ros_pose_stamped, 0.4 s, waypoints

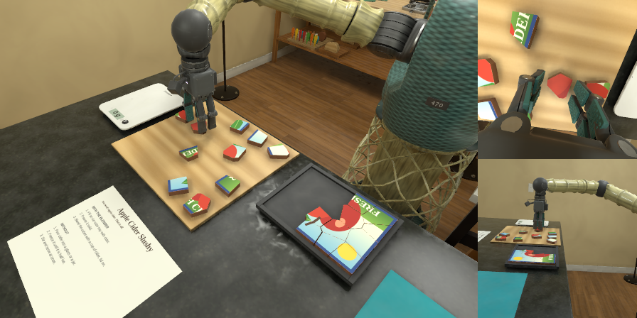R 733 -484 46, 1 0 -100, -28 -96 0, 55. Camera 1183 5 505, -58 -46 -68, -62 78 0
pose: {position: {x: 0.7327, y: -0.4837, z: 0.0463}, orientation: {x: 0.990, y: -0.139, z: 0.003, w: 0.000}}
gripper: {position: 0.0555}

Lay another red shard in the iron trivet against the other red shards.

pose: {position: {x: 0.7327, y: -0.4831, z: 0.0361}, orientation: {x: 0.990, y: -0.139, z: 0.003, w: 0.000}}
